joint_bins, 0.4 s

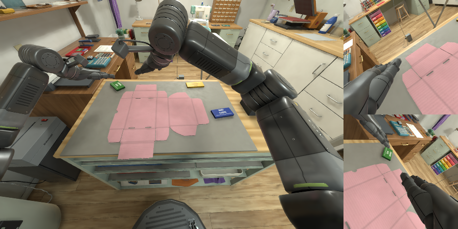R joints 101 20 -65 98 65 -97 52, 529 -11 212, -2 -3 -100, 95 32 -3, 29, tips 55 104 74, 27 143 97, 4 154 102, -18 145 97, -39 120 89. L joints 79 38 -43 81 66 -80 19, 642 221 131, -5 -20 -98, -97 25 0, 28, tips 55 -104 75, 27 -141 100, 4 -153 102, -18 -145 98, -39 -121 88. Torso joints 187. Base. Head -9 39. Camera 158 -13 467, 66 -12 -74, -16 -99 3

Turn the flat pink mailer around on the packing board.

111 154 140 162 152 139 88 79 128 128 128 128 128 128 128 128 128 128 128 128 128 128 128 133 89 105 83 97 152 102 75 128 128 128 128 128 128 128 128 128 128 128 128 128 128 128 128 128 128 128 128 128
